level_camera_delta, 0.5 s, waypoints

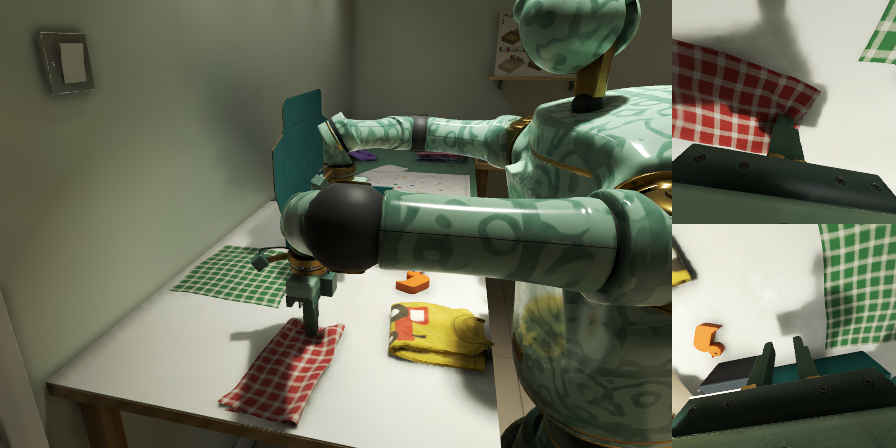R 6 376 911, 0 100 1, -97 0 25, 26. L -46 472 693, 1 100 1, 26 -2 96, 0. Base. Camera 1266, 0 37 93, 100 0 0

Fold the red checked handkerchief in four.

R500500500500501500500 L500488498499499500504 B500500500
